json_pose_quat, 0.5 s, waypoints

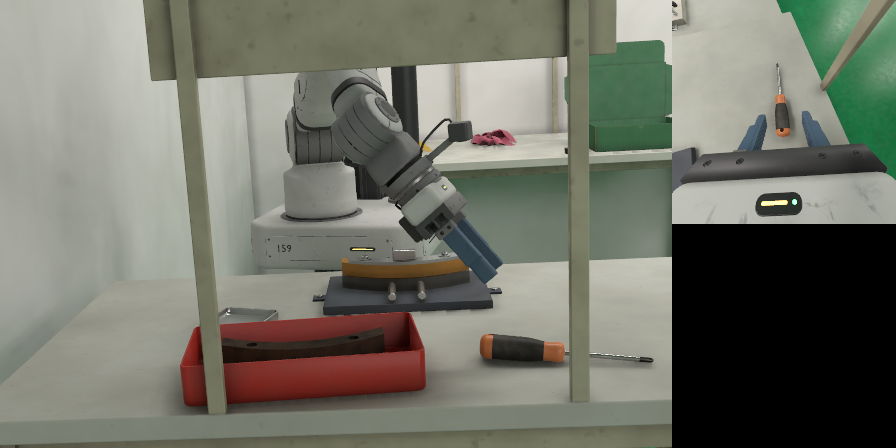R 676 417 970, 3 65 -76, 100 1 5, 51. Camera 1737 568 1255, -93 -30 -21, -29 95 -6
{"arm": {"position": [0.676, 0.417, 0.970], "rotation": [0.229, -0.652, -0.674, -0.261], "gripper": 0.051}}

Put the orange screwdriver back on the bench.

{"arm": {"position": [0.677, 0.416, 0.978], "rotation": [0.226, -0.653, -0.672, -0.267]}}
